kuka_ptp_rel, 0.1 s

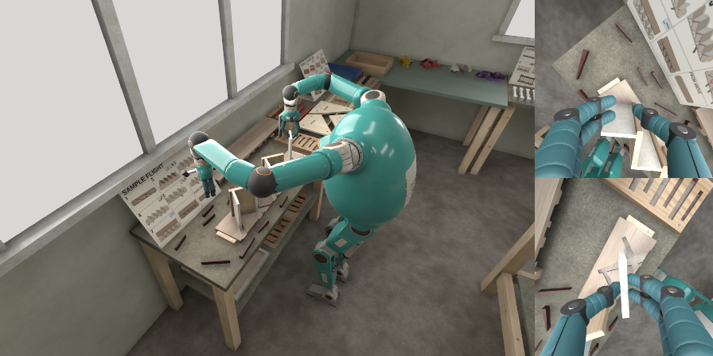R joints 91 52 -63 114 93 -98 -132, 398 -106 218, -3 -3 -100, -83 -55 5, 4, tips 0 -10 145, 12 11 146, -12 11 146. L joints 77 91 -59 88 -81 92 -20, 466 474 251, -1 1 -100, 80 -60 -1, 22, tips 0 20 145, 12 -19 146, -12 -19 146. Torso joints 463. Base. Camera -186 1093 1064, 39 -65 -65, -86 -51 -1

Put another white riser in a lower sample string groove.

R: PTP_REL {A1 0.82, A2 -2.51, A3 -0.41, A4 0.68, A5 -0.23, A6 -0.30, A7 -0.54}
R: GRIP(0.0)
L: GRIP(22.5)
